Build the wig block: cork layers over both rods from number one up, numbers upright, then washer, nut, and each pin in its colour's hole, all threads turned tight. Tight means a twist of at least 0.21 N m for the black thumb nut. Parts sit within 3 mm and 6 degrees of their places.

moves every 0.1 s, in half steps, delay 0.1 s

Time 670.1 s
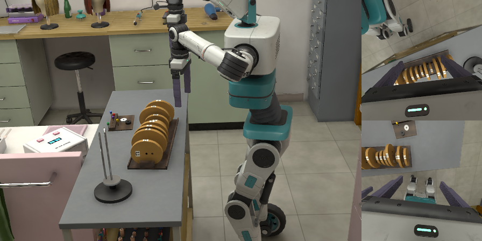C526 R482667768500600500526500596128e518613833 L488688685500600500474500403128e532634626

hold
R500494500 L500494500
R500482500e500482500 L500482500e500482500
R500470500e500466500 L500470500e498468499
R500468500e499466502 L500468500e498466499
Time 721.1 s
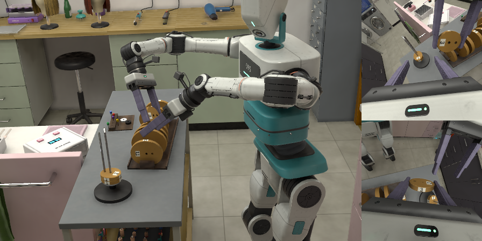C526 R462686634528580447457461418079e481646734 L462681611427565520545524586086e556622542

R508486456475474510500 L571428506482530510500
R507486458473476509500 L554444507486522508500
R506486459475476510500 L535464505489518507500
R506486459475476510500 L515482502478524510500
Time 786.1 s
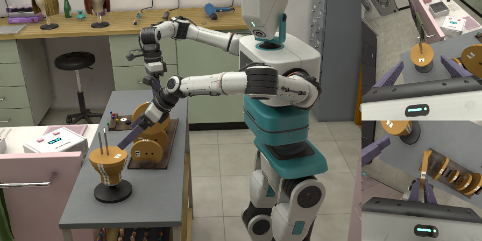C526 R465684658505598482473519594014e485632740 L442685605431571515521500598128e545619550

R517476475482468498500 L504496500460540508500e505490503
R517476475482468498500 L500500500446554511500
R517476475481466500500 L500500500438564513500
R515478476481466500500 L500500500435568514500e500506496
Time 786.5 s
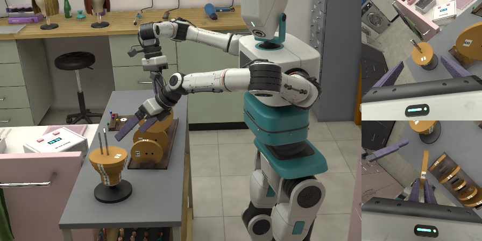C526 R469678653512595470450532581014e485634741 L443683605431571514550532580128e547616550

R514478478483468501500 L500500500434570516500
R512480477483470501500 L498502499434570516500
R508484475480470502500 L500500500435566514500
R504488474479470504500 L500500500443558512500
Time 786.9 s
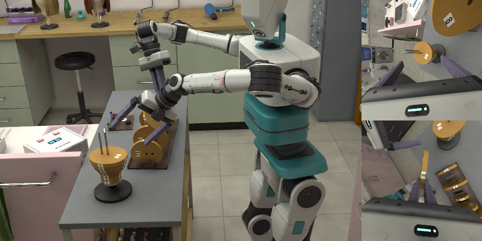C526 R472674647520590461432541561014e484637740 L443683605431571515572566519128e547617550

R500492477481470505500 L502498501452550510500
R494494475480472506500 L511486502470534507500e508506491
R492498474477472507500 L523472505483518504500e517504484
R490500475476472509500 L541450509485518505500e532486487
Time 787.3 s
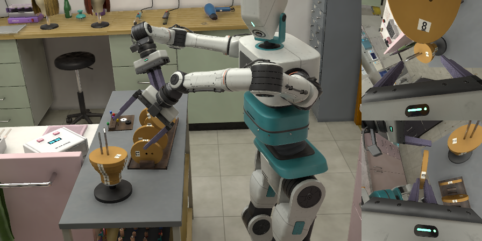C526 R472672642527584453419546537014e483642738 L445681605431571516567570475128e548616549

R484504476475474510500 L554430515481524505500
R482506475475476510500 L565432516479526504500
R481508474474476512500 L571444518478526505500
R478510475474474512500 L579468520480528506500
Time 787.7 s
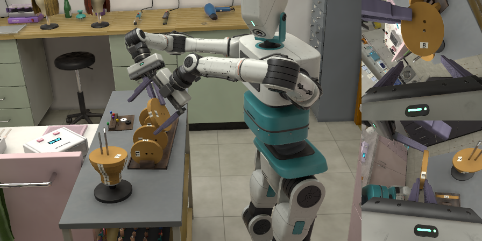C526 R468673636532576443411545510014e482648736 L458667608431571517558567454128e557612546

R480510476474474512500 L582490520481526505500e548498483
R481508474475476510500 L566500515485520502500e538498488
R480508476477476511500 L544504513490512501500e523500493
R479508477476476513500 L522504506
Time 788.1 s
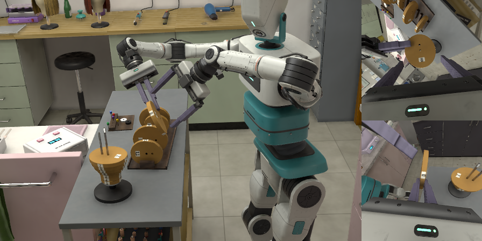C526 R465675631537568437408538487014e481654731 L472664612432571519546562437128e568612543

R480510479475478510500 L506504501500502500500
R485506482481482507500
R491504488487488506500
hold
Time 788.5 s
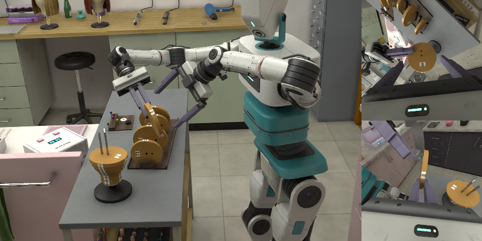C526 R460677626544559432410526464014e481659724 L475665613432571520544561435128e569612542

hold
R499500502500500500500
hold
hold
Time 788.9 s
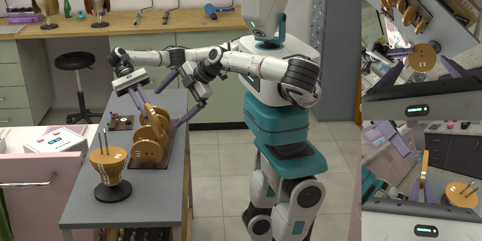C526 R460677626545558432411525463014e481659723 L475665613432571520544561435128e569612542

L491510504
L480520506
L468534511
L459544513500502500500
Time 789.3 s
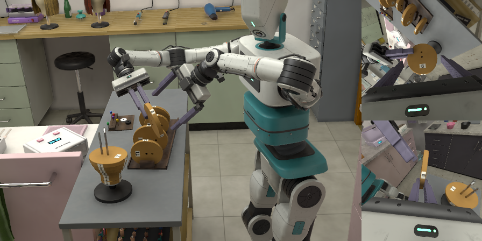C526 R460677626545558432411525463014e481659723 L472668614432571520544561435128e567612543

L462542512
L469532509
L480520506
L489510503
